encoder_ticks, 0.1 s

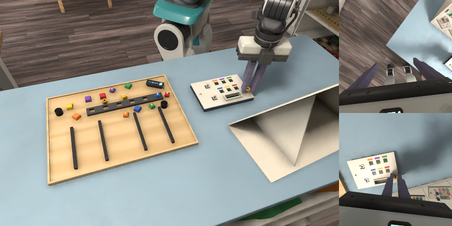R joints 105 -12 129 113 89 51 152, 351 -426 37, 0 0 -100, 92 40 0, 15. L joints 99 12 -87 88 99 -95 77, 441 0 234, 0 0 -100, 0 -100 0, 128. Torso joints 389. Base. Camera 342 -1037 552, -25 60 -76, 91 41 3
3246,1906,3521,3331,3058,2631,3780,15,3173,2184,1060,3051,3170,965,2923,128,389,0,0,2048

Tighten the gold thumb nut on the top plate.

3245,1906,3519,3329,3058,2633,3835,0,3173,2184,1060,3051,3170,965,2923,128,389,0,0,2048
